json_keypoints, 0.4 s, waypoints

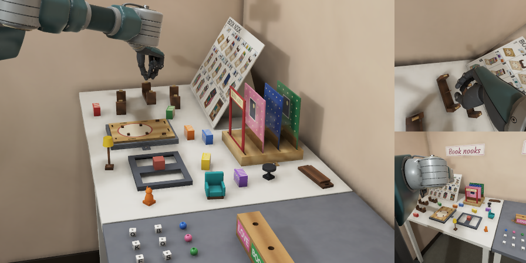R 651 155 890, 0 0 -100, 98 21 0, 7, tips 15 37 122, 23 60 124, 6 59 124, -10 40 65, -22 39 59. Base. Camera -440 -1279 1462, 62 67 -40, 74 -68 1
{"arm": {"points": [651.1, 155.0, 1009.8, 638.3, 151.7, 889.7, 664.7, 157.4, 889.8], "thumb": [15.4, 37.4, 122.4], "index": [23.0, 59.6, 124.2], "middle": [6.0, 59.3, 123.7], "ring": [-10.0, 40.4, 64.7], "little": [-21.7, 39.2, 58.6]}, "base": [0.0, 0.0, 0.000]}

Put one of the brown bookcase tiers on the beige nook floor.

{"arm": {"points": [654.2, 157.1, 1009.1, 637.8, 147.4, 889.2, 670.4, 165.7, 889.0], "thumb": [14.8, 30.6, 124.4], "index": [24.0, 63.7, 125.6], "middle": [6.0, 63.1, 125.6], "ring": [-10.0, 40.5, 65.8], "little": [-21.4, 39.1, 59.3]}}
